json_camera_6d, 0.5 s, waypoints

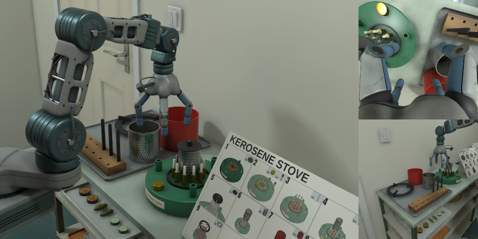R -49 4 1409, -1 92 40, -7 -40 92, 125, tips 0 -72 158, 72 0 157, 0 72 157, -73 0 157. Camera 752, 2 -92 -40
{"arm": {"position": [-0.049, 0.004, 1.409], "rotation": [-0.998, 0.017, -0.067, -0.068, -0.395, 0.916], "gripper": 0.125, "thumb": [0.000, -0.072, 0.158], "index": [0.072, 0.000, 0.157], "middle": [0.000, 0.072, 0.157], "ring": [-0.073, 0.000, 0.157]}}

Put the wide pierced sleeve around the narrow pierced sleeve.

{"arm": {"position": [-0.111, -0.019, 1.502], "rotation": [-0.997, 0.015, -0.069, -0.070, -0.398, 0.915], "gripper": 0.125, "thumb": [0.000, -0.072, 0.158], "index": [0.073, 0.000, 0.158], "middle": [0.000, 0.072, 0.158], "ring": [-0.072, 0.000, 0.158]}}
